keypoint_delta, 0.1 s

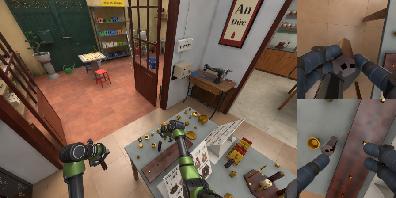R 144 826 543, 9 99 12, 88 -3 -47, 46, tips 0 -32 145, 12 31 146, -12 31 147. L -275 685 312, -10 98 14, 80 0 60, 17, tips 0 16 146, 12 -16 146, -12 -20 146. Base. Head -6 38. Camera 1841, 0 61 79, 100 0 0

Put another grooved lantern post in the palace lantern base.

R463537507499497506494501515t500500500i500500500m500500500 L500500500487500491512500509t500492498i500502499m500511497 B500500500
